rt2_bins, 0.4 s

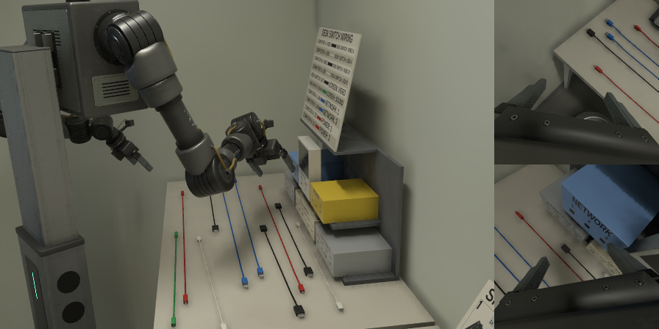R 582 -138 949, 58 5 -82, 40 -89 23, 110. L 333 320 929, 62 0 -79, 0 -100 0, 110. Base. Camera -509 -1403 1486, 58 76 -29, 78 -62 -5

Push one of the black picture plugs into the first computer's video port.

0 126 132 96 137 155 162 0 128 128 128 128 128 128 0 128 128 128
